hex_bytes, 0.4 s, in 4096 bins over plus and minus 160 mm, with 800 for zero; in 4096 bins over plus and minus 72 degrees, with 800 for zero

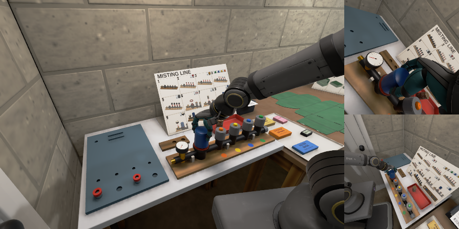R 99 343 453, 0 100 -1, -53 1 85, 46, tips 13 11 105, 21 69 105, 5 69 106. Camera 1283, -1 50 87, 100 3 0

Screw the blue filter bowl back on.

80280080C7FF7FDC689FF8068497DA7F97D37F17FF7E77F3
